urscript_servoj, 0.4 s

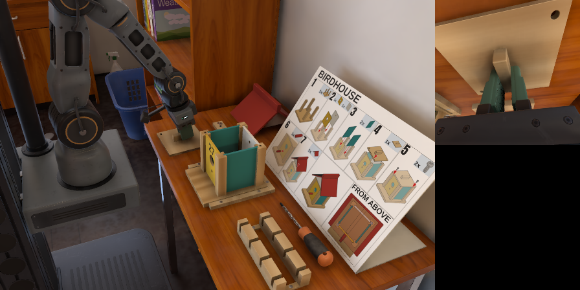R joints -8 1 144 -3 21 9, 378 39 27, 20 1 -98, -3 100 0, 13. Torso joints 356. Base. Camera 82 -907 678, 32 75 -58, 92 -39 0
servoj([-0.1388, 0.0242, 2.5205, -0.0556, 0.3748, 0.1546])
rq_move(220)
set_torso([0.356])
set_base([0.000, 0.000, 0.0000])

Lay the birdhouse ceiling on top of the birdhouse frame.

servoj([-0.1191, -0.0589, 2.4870, -0.0343, 0.4895, 0.1135])
rq_move(255)
set_base([0.000, 0.000, -0.0001])
